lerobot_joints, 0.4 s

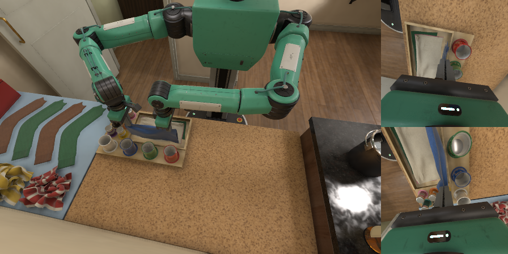R joints 74 71 -72 114 86 -94 -47, 507 -388 170, 1 0 -100, 100 -1 1, 2. L joints 89 -9 -90 78 -91 90 -3, 504 -205 171, 0 0 -100, 100 0 0, 2. Torso joints 628. Base. Camera 873 -22 817, -51 -12 -85, -18 98 -3
{"right_j1.pos": 73.8, "right_j2.pos": 70.6, "right_j3.pos": -71.9, "right_j4.pos": 114.5, "right_j5.pos": 85.7, "right_j6.pos": -94.3, "right_j7.pos": -46.7, "right_grip.pos": 2, "left_j1.pos": 89.0, "left_j2.pos": -9.1, "left_j3.pos": -89.8, "left_j4.pos": 78.1, "left_j5.pos": -91.1, "left_j6.pos": 89.9, "left_j7.pos": -2.9, "left_grip.pos": 2, "t1.pos": 628.0, "forward.pos": 0.0, "left.pos": 0.0, "turn_left.pos": 0.0}

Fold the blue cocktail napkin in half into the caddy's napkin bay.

{"right_j1.pos": 73.8, "right_j2.pos": 70.4, "right_j3.pos": -71.9, "right_j4.pos": 114.5, "right_j5.pos": 85.7, "right_j6.pos": -94.3, "right_j7.pos": -46.5, "right_grip.pos": 0, "left_j1.pos": 89.0, "left_j2.pos": -8.8, "left_j3.pos": -89.8, "left_j4.pos": 78.5, "left_j5.pos": -91.1, "left_j6.pos": 89.9, "left_j7.pos": -2.8, "left_grip.pos": 0, "t1.pos": 628.0, "forward.pos": 0.1, "left.pos": 0.0, "turn_left.pos": 0.0}
